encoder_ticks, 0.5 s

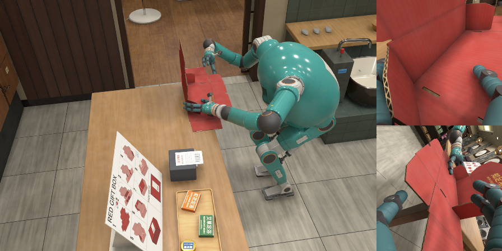R joints 32 43 32 122 120 -84 -23, 407 -214 30, 13 97 -19, 44 11 89, 99, tips 0 -58 146, 12 58 146, -12 57 146. L joints 125 89 -106 133 -37 -20 -158, 542 71 28, 58 -78 -24, -82 -53 -24, 105, tips 0 62 146, 12 -61 146, -12 -61 147. Torso joints 234. Base. Camera 741 1617 1218, -8 -75 -65, -99 14 -4
2416,2541,2414,3440,3418,1091,1783,99,0,-58,146,12,58,146,-12,57,146,3465,3060,844,3563,1623,1820,254,105,0,62,146,12,-61,146,-12,-61,147,234,0,0,2048

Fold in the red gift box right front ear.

2429,2525,2390,3463,3388,1108,1802,99,0,-58,145,12,58,146,-12,57,146,3464,3052,831,3562,1626,1807,236,107,0,64,145,12,-58,147,-12,-61,147,235,0,0,2048
